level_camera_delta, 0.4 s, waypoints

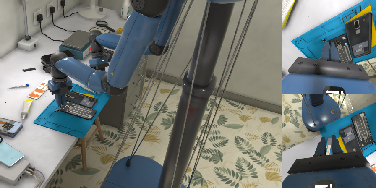R -80 920 1325, 22 88 -42, -52 -26 -81, 22. L -252 941 1159, 0 100 0, 80 0 60, 7. Base. Camera 989, 8 59 80, 99 -13 0

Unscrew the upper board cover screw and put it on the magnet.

R500500500 L500501500500497500515 B500500500
